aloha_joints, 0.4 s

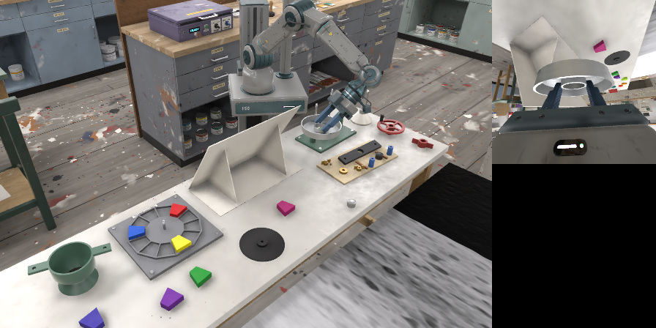R joints -22 44 15 77 -51 87 -50, 613 162 243, 14 -70 -70, 98 19 1, 48. Torso joints 542. Base. Camera 1821 -207 952, -81 7 -58, 9 100 0
[-0.385, 0.771, 0.268, 1.339, -0.895, 1.516, -0.867, 0.43, 0.542, 0.000, 0.000, 0.000]

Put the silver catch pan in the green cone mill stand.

[-0.438, 0.646, 0.278, 1.318, -0.795, 1.711, -0.844, 0.34, 0.542, 0.000, 0.000, 0.000]
